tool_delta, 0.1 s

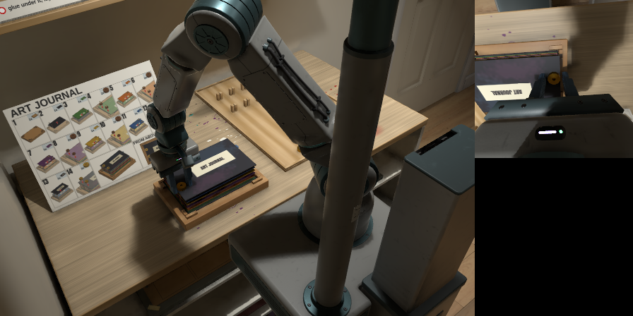R -186 762 770, 1 100 0, -81 1 -58, 33. Base. Camera 863, -4 66 75, 100 5 0

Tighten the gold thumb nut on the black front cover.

R499500500499500446500 B500500500
